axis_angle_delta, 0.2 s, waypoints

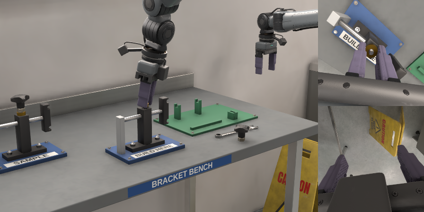R 553 -335 57, 0 0 -100, 0 -100 0, 94. L 374 597 148, 19 8 -98, 35 -94 0, 21. Base. Camera -630 1628 557, 65 -70 -28, -74 -68 -1

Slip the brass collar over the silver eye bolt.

right position: 0.0 0.0 0.0
left position: 0.0 0.1 -0.4; rotation: -0.06 -0.87 0.49 0.2; gripper: 0.0
base: 0.0 0.0 0.0
